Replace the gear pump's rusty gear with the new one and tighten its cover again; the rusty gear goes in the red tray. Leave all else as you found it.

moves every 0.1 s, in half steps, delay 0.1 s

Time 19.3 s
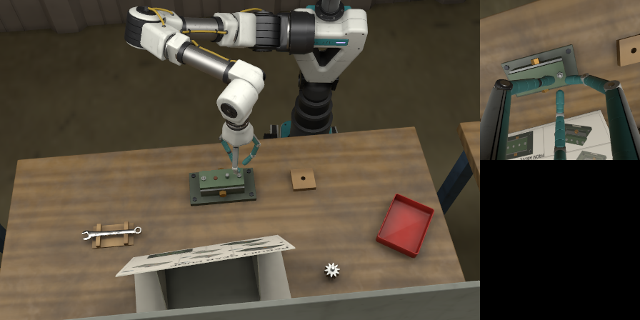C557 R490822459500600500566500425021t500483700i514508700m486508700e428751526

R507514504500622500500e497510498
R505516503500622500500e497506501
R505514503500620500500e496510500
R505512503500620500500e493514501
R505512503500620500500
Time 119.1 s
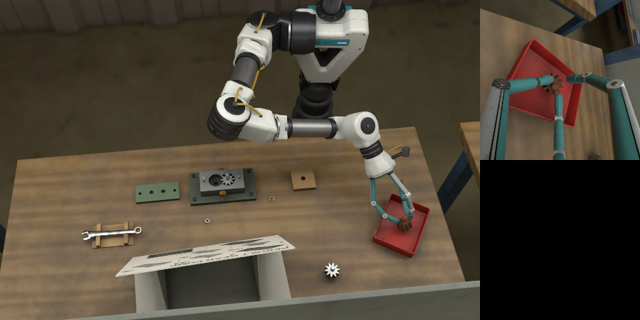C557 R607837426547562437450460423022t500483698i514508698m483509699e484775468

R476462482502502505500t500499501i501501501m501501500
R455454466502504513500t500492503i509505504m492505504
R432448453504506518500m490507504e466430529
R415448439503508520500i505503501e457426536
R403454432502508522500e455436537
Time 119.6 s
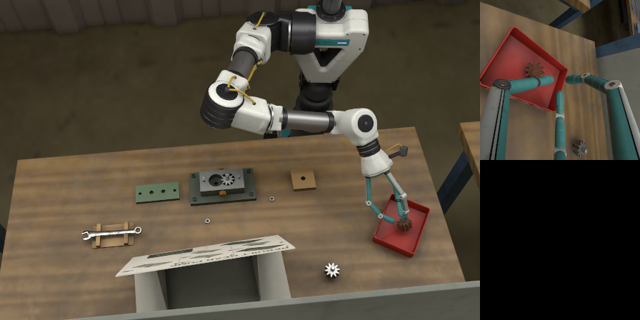C557 R597828418540566437451457424025t500481700i516509700m484510699e478764473

R395468426500508521500e449458534
R391480424501508519500e452468533
R395498426511506522500
R399506423525506525500
R409514424546504528500e524486495
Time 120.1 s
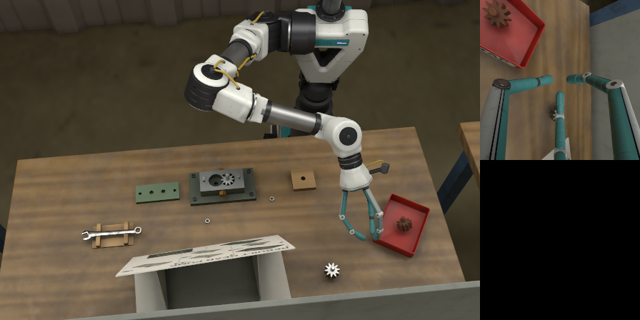C557 R574826402526575439454454424026t500480700i517510699m484510699e471756479

R423520429563502531500e558504473
R441524442573500529500e591516459
R456526455572498526500
R465522464567498524500
R470518472557498520500
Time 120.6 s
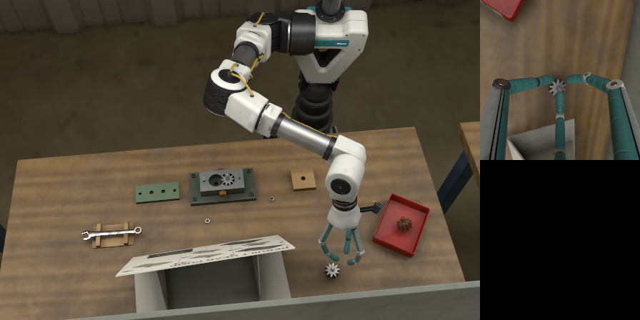C557 R559833391508598479460484410026t500480700i517510699m484510699e488758472

R478514478546500516500
R486510488528500511500
R493504496513500505500
hold
hold
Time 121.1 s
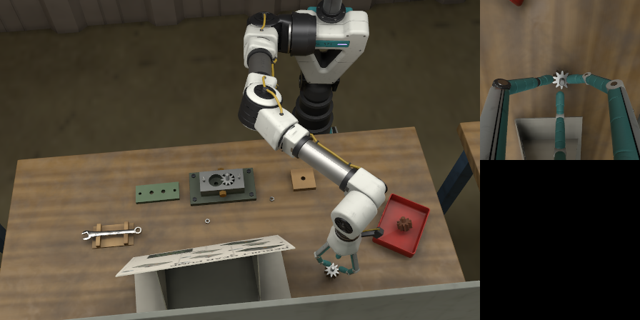C557 R555835389501600500462501408026t500480700i517510699m484510699e505764468

hold
R502498501499498502500
R499502497499484502500
R496508495499470502500
R496520495499470502500
R497528496499478502500e509516496
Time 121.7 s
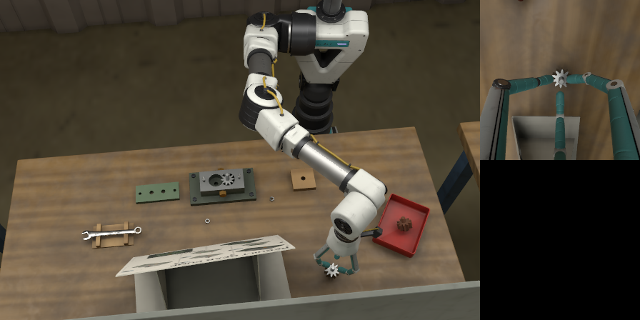C557 R554836388500600500471500404026t500480700i517510699m484510699e505766467

R500532500
R501532503
R503524504
hold
hold
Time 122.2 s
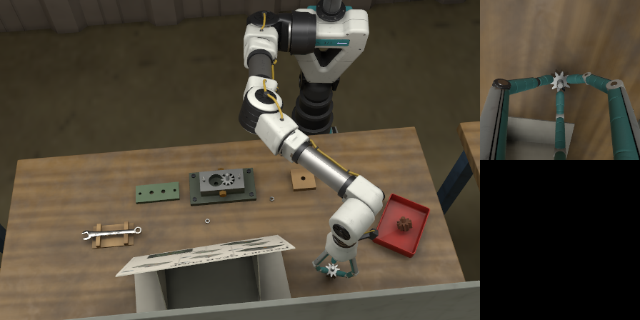C557 R554842388499600500478500403026t500480700i517510699m484510699e505767467

Rt500503500i498499500m502499500
Rt500505500i496498500m504497500
Rt500505500
Rt500505500i496498500m504498500
Rt500505500i496498500m504498500
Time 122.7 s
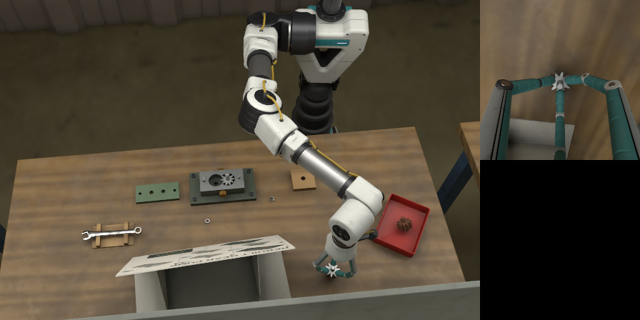C557 R554842388499600500478500403017t500485700i513508699m487507699e505768467

Rt500505500i496498500m504498500
Rt500505500i496498500m504498500
Rt500500499i496497500m504497500
Rt500505498i495497498m505497498
Rt500512496i486492494m514492494
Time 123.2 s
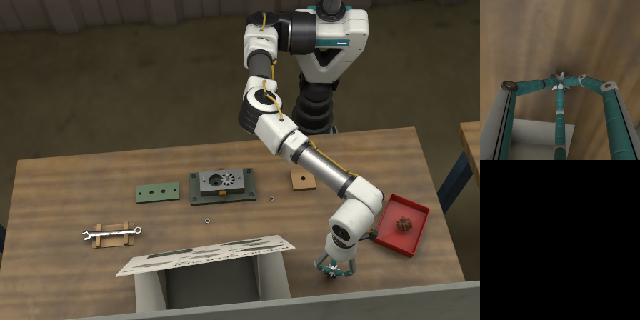C557 R554842388499600500478500403009t500489700i510506700m491505700e505768467

Rt500520492i478488489m522488489
Rt500519492i477486488m523487488
Rm523486488
Rt500517493
hold
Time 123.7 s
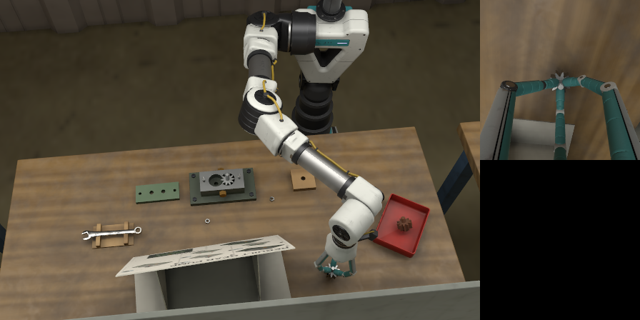C557 R554843388499600500478500403006t500492698i509506699m492505699e505768467

hold
R503480504
R503464504
R503450502
R503450504
